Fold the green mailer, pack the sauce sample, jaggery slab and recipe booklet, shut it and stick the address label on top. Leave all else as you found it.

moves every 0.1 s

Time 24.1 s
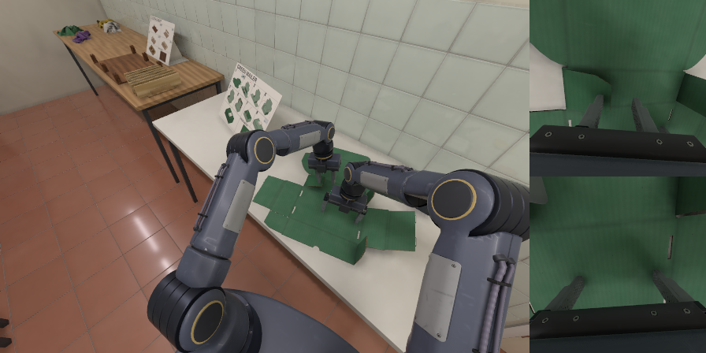C548 R569669354500600500590500457109e576563293 L562662388525596488587472459044e493582345

L502516498
L500508500
L498502501501500500500
L490488504501500502500
L479471509502500505500
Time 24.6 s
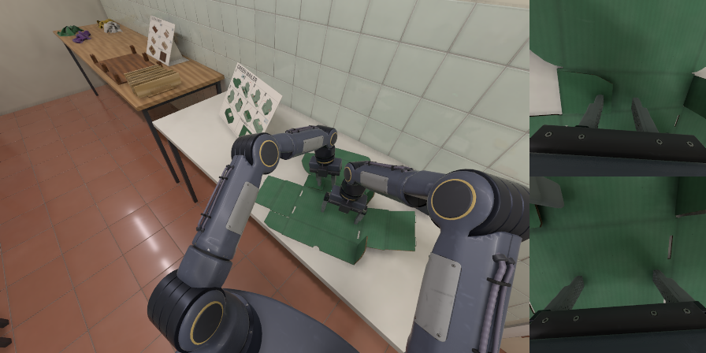C548 R569669355500600501590500457109e576563293 L562665388522597489588476458044e494583344

L469459514504500507500
L465461516504500508500
L475475511
L490491504
hold
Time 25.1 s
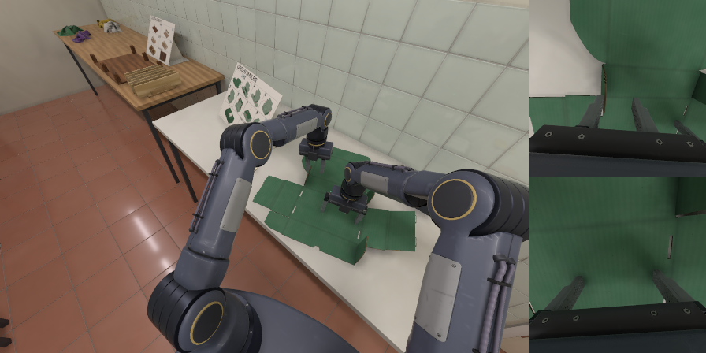C548 R569669354500600501590500457109e576563293 L550650394513599494589486458044e490575342

hold
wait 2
L501500499
L502500499
hold
hold
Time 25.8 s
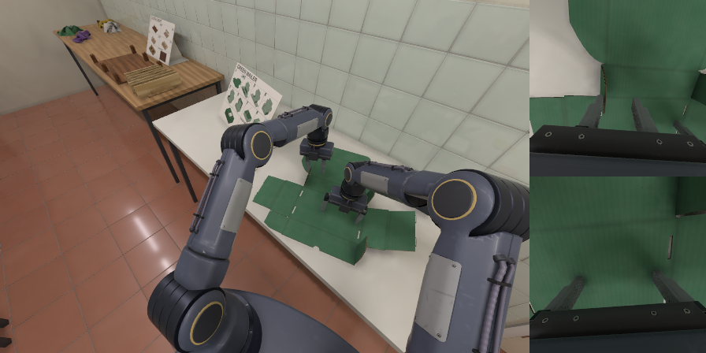C548 R569669354500600501590500457109e576563293 L550650394513599494589486458044e490575342

hold
R499510497 L479495498502500503500
L458490497503500505500
L445491496503500505500e463472493
L446500495
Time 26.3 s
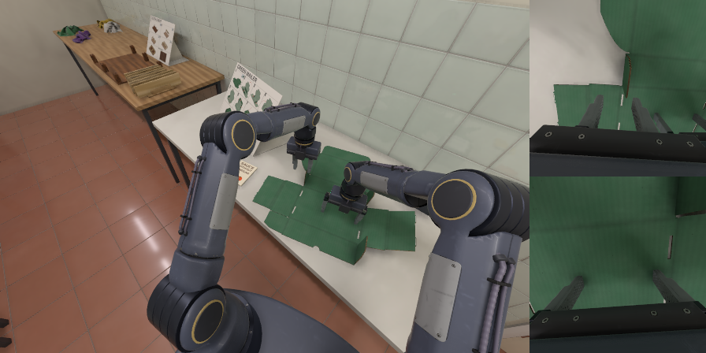C548 R569669354500600501590500457109e576563293 L534648393507600497590492457044e481567340

R499510497499500500500 L447506494
L448509493
L448513491
L451518491
L456526491
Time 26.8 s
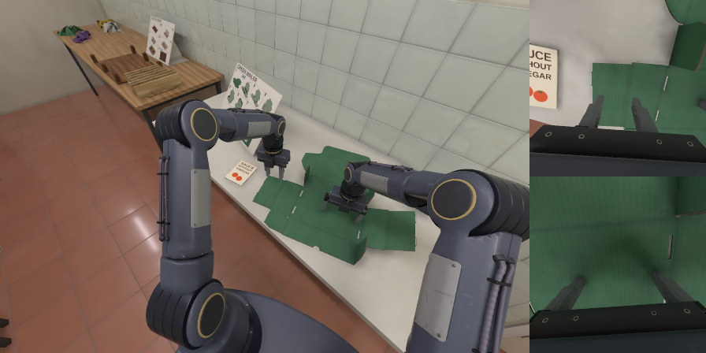C548 R569669355500600501590500457109e576563293 L508655390507600497590492457044e464559336

L462532491
L478533493
L493529496
L501522498
L502512499
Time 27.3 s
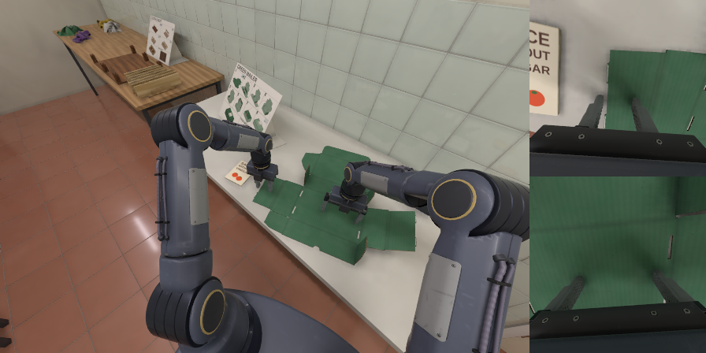C548 R569669354500600500590500457109e576563293 L500670387507600497590492457044e460563339

L504505498
L506502497
L507501496
L508500496
L506498497
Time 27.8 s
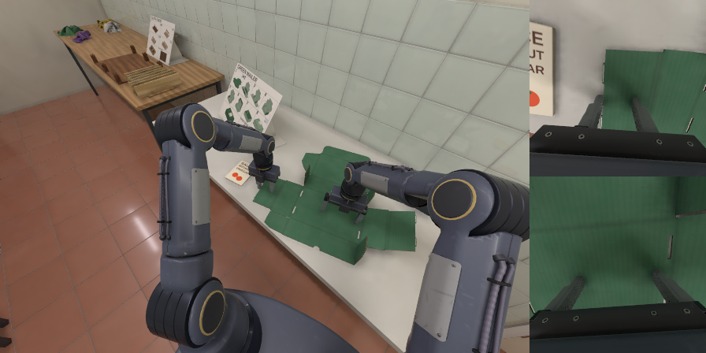C548 R569669355500600500590500457109e577563293 L501670387506600497590493457045e461563339

L504496498
L504491498
L504488498
L506484497
L509482496
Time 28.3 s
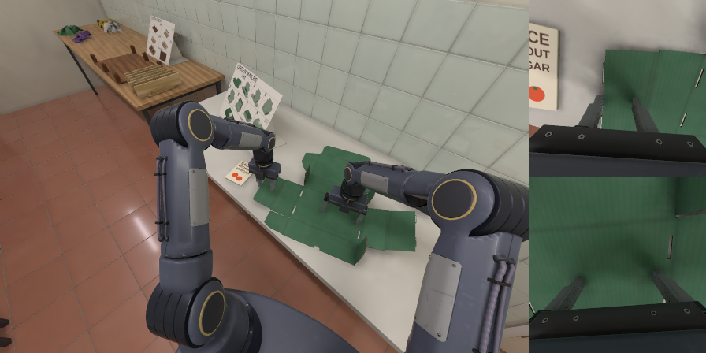C548 R569669354500600500590500457109e577563293 L502665386506600497590493457045e461561337

L512480494
L514482493
L515483493498501497500
L513487494497501493500
L499501500494500487500
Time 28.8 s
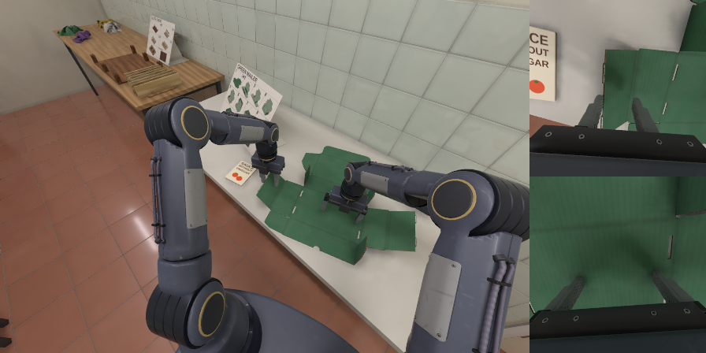C548 R569669355500600501590500457109e577563293 L506657385511599495590488457045e460557334

L484518508492500482500
L481525509490500479500
L487521506491500479500
L496513501493500485500
L502505498496500492500
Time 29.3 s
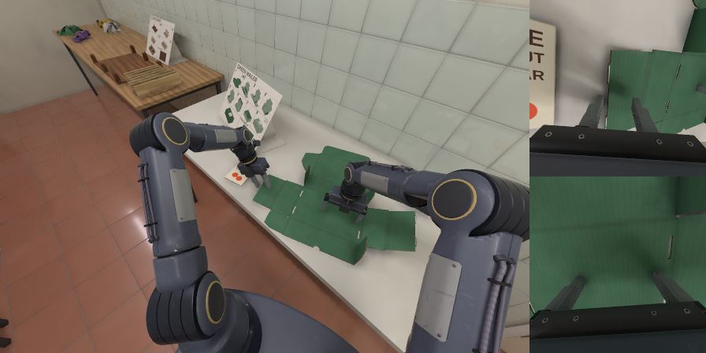C548 R569669354500600500590500457109e577563293 L500667387539590481581456461044e445570341

L508499496498500496500
L510497494499500497500
L510491495
L509484496
L510480495
